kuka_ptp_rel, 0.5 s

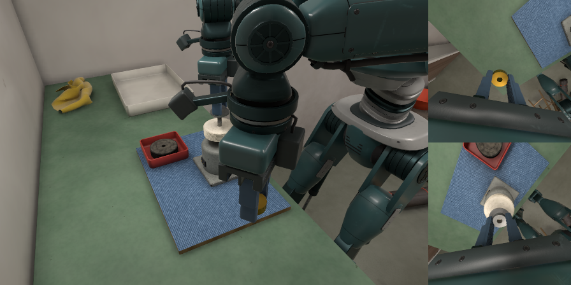R joints 102 19 -95 91 -77 89 -64, 454 -32 190, -1 0 -100, -70 -72 1, 25. L joints 117 38 -120 74 -66 85 158, 552 277 217, 0 -1 -100, -78 -63 1, 29. Torso joints 402. Base. Camera 703 500 489, -33 -76 -56, -91 42 -3

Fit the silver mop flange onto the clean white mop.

R: PTP_REL {A1 -0.96, A2 0.15, A3 -0.60, A4 0.42, A5 -0.94, A6 -0.97, A7 0.16}
R: GRIP(0.0)
L: GRIP(0.9)
